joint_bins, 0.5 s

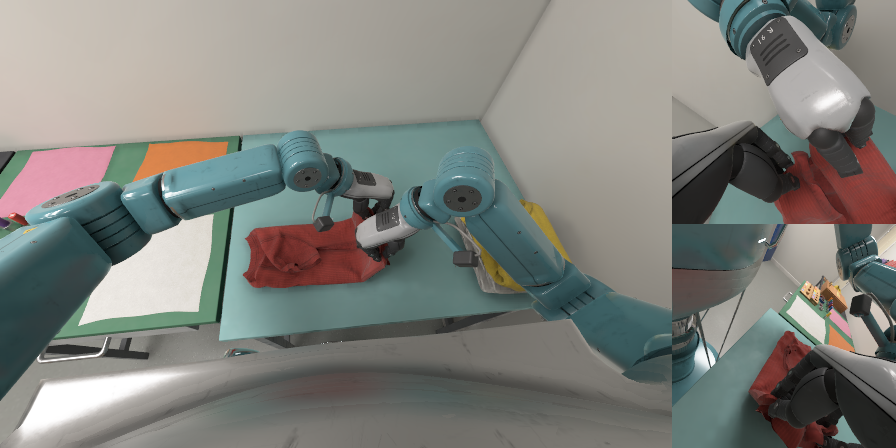R joints 23 29 -33 133 54 -97 -22, 311 -110 120, -1 -14 -99, 15 98 -13, 2, tips 13 33 125, 21 48 125, 4 51 126. L joints 66 14 -81 96 63 -49 1, 402 -117 118, 0 -14 -99, -20 97 -14, 1, tips 16 -35 124, 21 -53 126, 3 -50 126. Torso joints 339. Base. Head -6 60. Camera 124 -7 578, 50 -5 -87, -10 -99 0

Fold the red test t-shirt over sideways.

190 104 68 112 127 119 183 0 128 128 128 128 128 128 128 128 128 131 173 136 160 157 141 109 0 128 128 128 127 129 128 128 129 127 128 128 128 128 128 128
